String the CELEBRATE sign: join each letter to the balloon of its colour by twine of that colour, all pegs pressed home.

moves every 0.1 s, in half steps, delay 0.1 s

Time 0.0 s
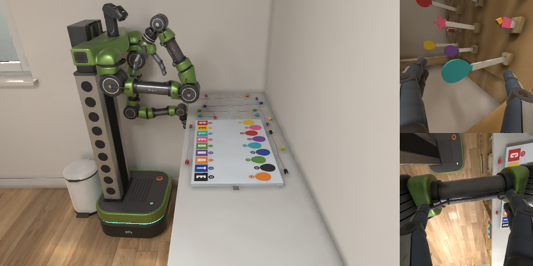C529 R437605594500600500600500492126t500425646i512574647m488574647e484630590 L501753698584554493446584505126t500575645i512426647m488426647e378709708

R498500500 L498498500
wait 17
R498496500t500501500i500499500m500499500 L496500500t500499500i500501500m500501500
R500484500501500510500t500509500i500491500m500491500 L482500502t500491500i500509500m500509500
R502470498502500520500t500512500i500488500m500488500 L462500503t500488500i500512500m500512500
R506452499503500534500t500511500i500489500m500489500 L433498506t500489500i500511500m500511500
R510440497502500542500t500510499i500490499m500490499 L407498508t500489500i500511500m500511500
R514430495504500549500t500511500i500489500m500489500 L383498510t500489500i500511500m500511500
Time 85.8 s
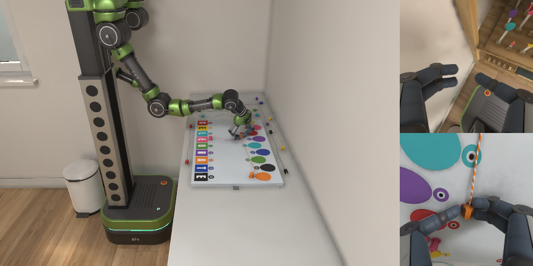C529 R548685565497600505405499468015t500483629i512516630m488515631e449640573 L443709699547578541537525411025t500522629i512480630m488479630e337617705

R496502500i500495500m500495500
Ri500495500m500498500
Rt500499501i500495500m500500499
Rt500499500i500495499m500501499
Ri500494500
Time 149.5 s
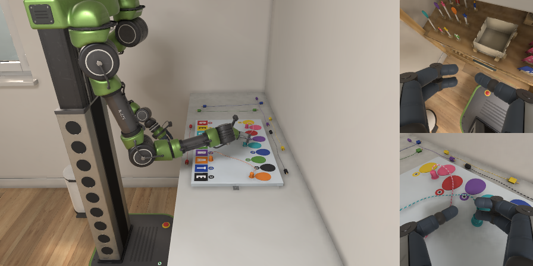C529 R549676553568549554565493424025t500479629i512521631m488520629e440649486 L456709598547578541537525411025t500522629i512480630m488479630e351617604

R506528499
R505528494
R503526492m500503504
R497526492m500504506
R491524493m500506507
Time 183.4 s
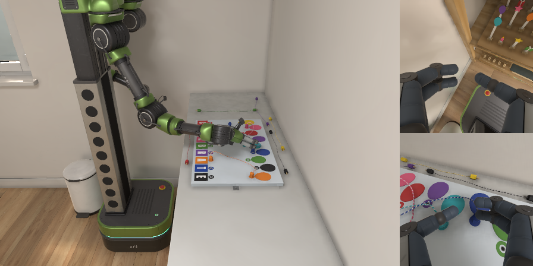C529 R558674538582550527536492407024t500479629i512520630m488521631e443641547 L441709686547578542538525411025t500522629i512480630m488479630e335617691

R502532498
R502534498
R504530498m500500501
R503526494
R501526492m500504505
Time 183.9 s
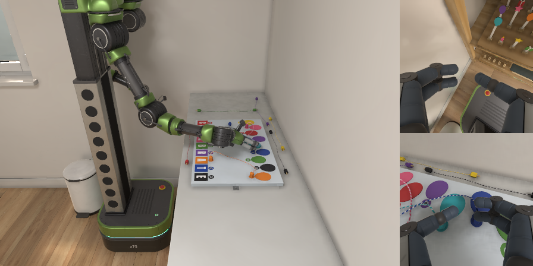C529 R559676537583549527535492407023t500479629i512520630m488518627e444640547 L440709686547578542538524411025t500522629i512480630m488479630e335617691

R494524495
R490524499m500506507
R490522505m500508507
R495522508m500509508
R502520504m500509507
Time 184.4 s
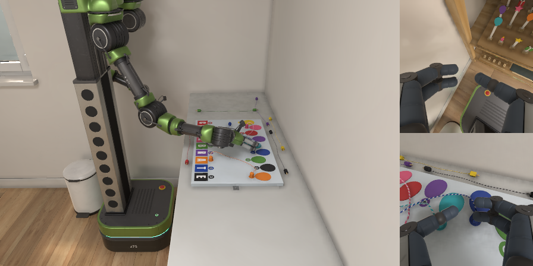C529 R558677537582550527535492407023t500479629i512520630m488517628e444640547 L440709686547578542538524411025t500522629i512480630m488479630e335617691

R504518500
Rm500508506
Rm500508507
hold
R504518500m500509507
hold
Rm500510507
R504516500
R502506500500500500500m500511508
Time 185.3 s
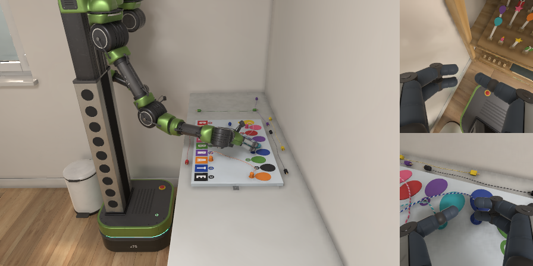C529 R558677537582550527535492407023t500479629i512520630m488519629e443640547 L440709686547578542538524411025t500522629i512480630m488479630e335617691

R498496502
R490490499m500512507
R480484494m500510506
R469470487m500509504
R461456487498498498500
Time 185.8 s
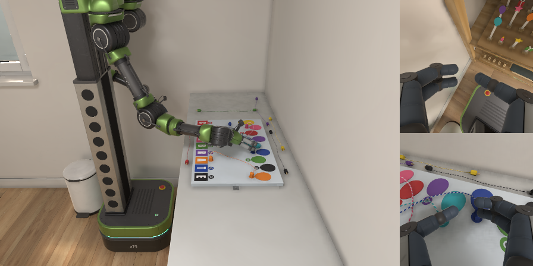C529 R556675537582550527535492407028t500479629i512520630m488528637e441642548 L441709686546578542538525411025t500522629i512480630m488479630e335617691

R464454493493492491500m500495496
R474458502485484483500m500491494
R483464511480478474500
R489466515477474468500
R488468521473470465500
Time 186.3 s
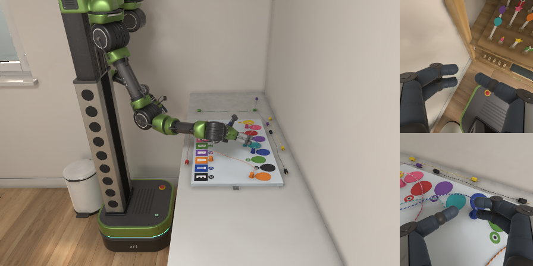C529 R551667537585543530542479412025t500479629i512520630m488521631e437643549 L441709686547578542538525411025t500522629i512480630m488479630e335617691

R488470527473468465500m500499499
R489476533473468467500
R489480539473468467500
R490484541473468467500
R492488545473468467500
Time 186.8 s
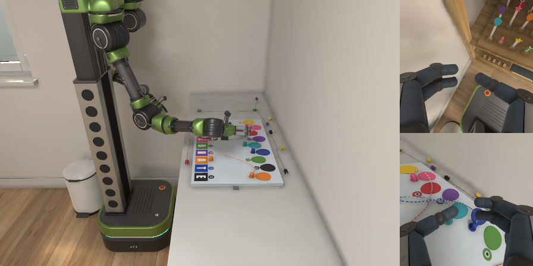C529 R549662543586531542552454428024t500479629i512520630m488521630e436644550 L441709686547578542538525411025t500522629i512480630m488479630e335617691

R494490546473468467500
R494492546473466467500
R494494546473466467500
R494496548473466469500
R494496548473466469500
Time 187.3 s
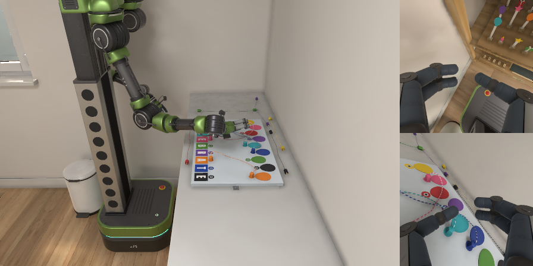C529 R548661552580521556553431451024t500479629i512520630m488521630e436645552 L441709686547578542538525411025t500522629i512480630m488479630e335617691

R494496548473466469500
R494496550472464471500
R494496550472464471500
R496496548472464471500
R496496548472464471500
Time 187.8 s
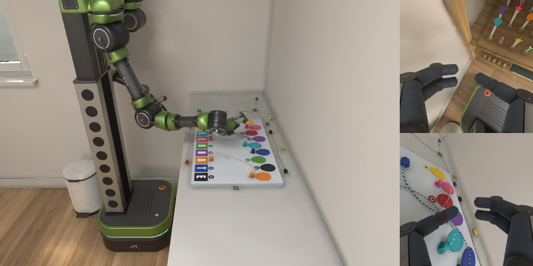C529 R547660562569518570546414477024t500479629i512520630m488521630e438644554 L441709686547578542538525411025t500522629i512480630m488479630e335617691

R496496546472462473500
R496496548472462473500
R494496548472462473500
R494496548472462473500
R494496548472462473500
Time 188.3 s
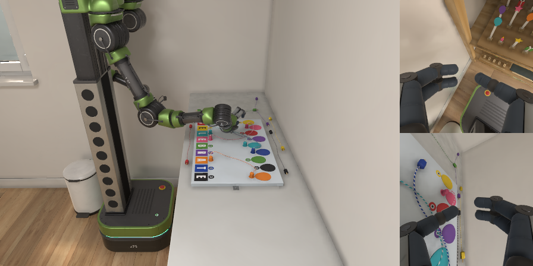C529 R546660571553521582531405504024t500479629i512520630m488521630e441643555 L441709686547578542538525411025t500522629i512480630m488479630e335617691

R496494548472462475500
R496494548472462475500
R496494546474464478500
R497496534481472482500
hold
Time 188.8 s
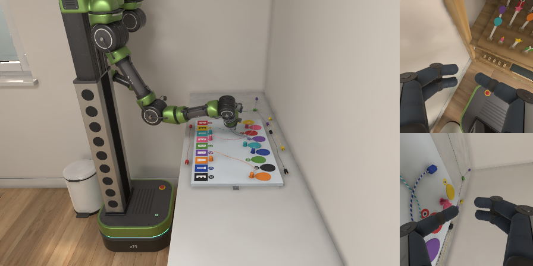C529 R545659580536529589512404527024t500479629i512520630m488521630e445642557 L441709686547578542538525411025t500522629i512480630m488479630e335617691

hold
hold
hold
hold
R497496516491488493500
R495494530483476486500
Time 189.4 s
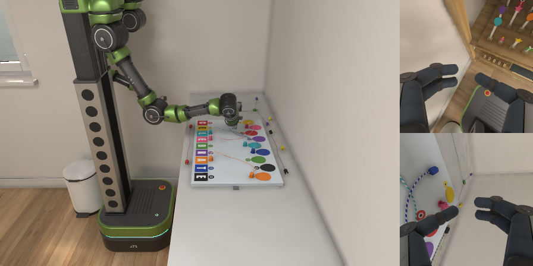C529 R545659581533530589509405529024t500479629i512520630m488521630e446641558 L441709686547578542538525411025t500522629i512480630m488479630e335617691

R496492542476466480500
R496494546474462478500
R496492548472462475500
R494492550472460477500
R494492550472460477500
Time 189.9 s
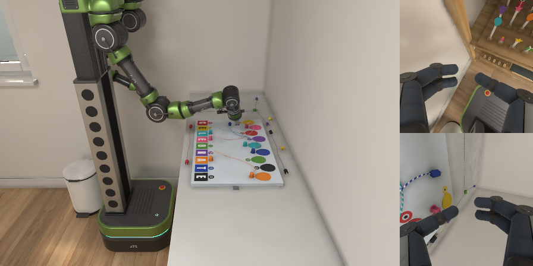C529 R544658589518541589489411543024t500479629i512520630m488521630e449640560 L441709686547578542538525411025t500522629i512480630m488479630e335617691

R494492550472460477500
R494494550472460477500
R496492550474460478500
R496492550474460478500
R496492550474460478500
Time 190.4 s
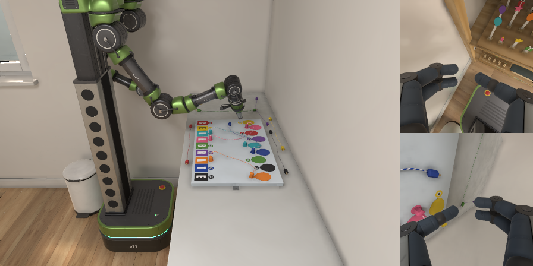C529 R543657600500557582460425553024t500479629i512520630m488521630e453638566 L441709686547578542538525411025t500522629i512480630m488479630e335617691

R494494550472460477500
R494494550472460477500
R494496550472460477500
R494496550472460477500
R492498549472460477500
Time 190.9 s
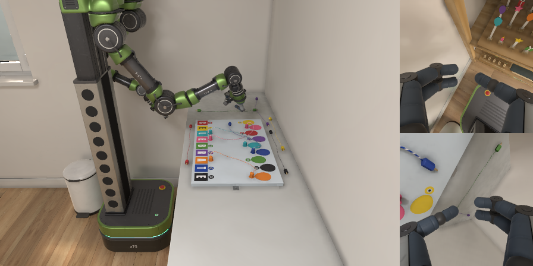C529 R542657609489572568436442551024t500479629i512520630m488521630e456636573 L441709686547578542538525411025t500522629i512480630m488479630e335617691

R492498549472460477500
R494498550474460478500
R494500550474460478500
R493500552474460478500
R491502551472460477500
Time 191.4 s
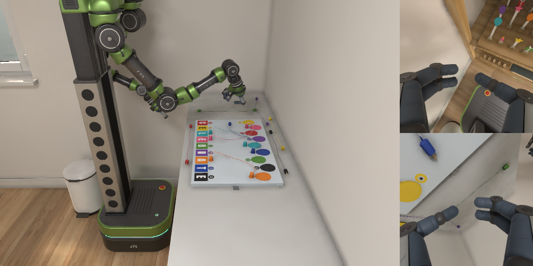C529 R541658617485584552418460541024t500479629i512520630m488521630e456636578 L441709686547578542538525411025t500522629i512480630m488479630e335617691

R492504549472460477500
R492506549472460477500
R492508547472460477500
R492508547472460477500
R490510547472460477500
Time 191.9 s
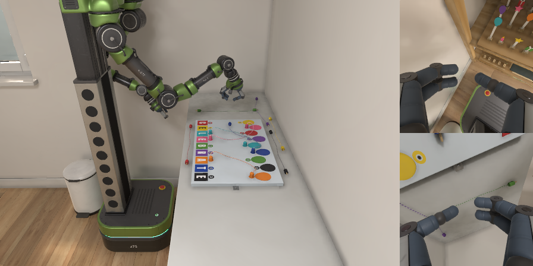C529 R540659628488595529404482520024t500479629i512520630m488521630e454635587 L441709686547578542538525411025t500522629i512480630m488479630e335617691

R490512545472460479500
R490514543474464480500
R493512538477468482500
R493510530481474484500
R494506524485478489500
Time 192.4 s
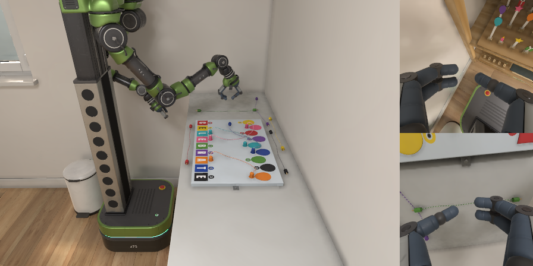C529 R538662635495599511400495500024t500479629i512520630m488521630e452635592 L441709686547578542538525411025t500522629i512480630m488479630e335617691

hold
hold
hold
hold
hold
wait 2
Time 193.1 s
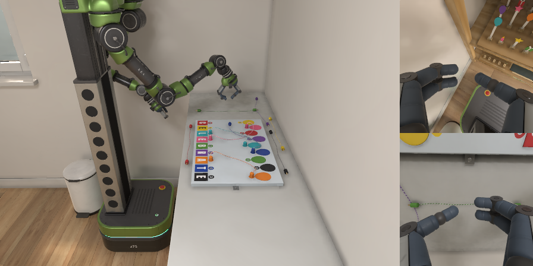C529 R538662637498600505400499492024t500479629i512520630m488521630e450636594 L441709686547578542538525411025t500522629i512480630m488479630e335617691

R498500496
hold
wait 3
B500496500
B500485500
B499469499
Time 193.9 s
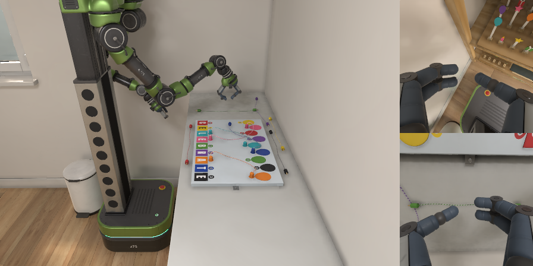C529 R538663637498600505400499492024t500479629i512520630m488521630e450636593 L441709686547578541538524411025t500522629i512480630m488479630e335617691

B498455499
B498445499
B499441499
B499444498
B499453499
